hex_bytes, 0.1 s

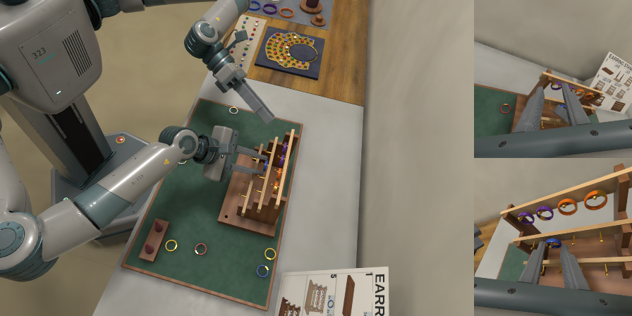R 114 696 423, 78 60 18, -22 53 -82, 30. L 126 601 512, 70 45 -55, -20 -62 -76, 35. Base. Camera 828, 6 84 53, 100 -7 0

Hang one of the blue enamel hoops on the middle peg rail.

800800800800800800FFF800800800800800800B94800800800
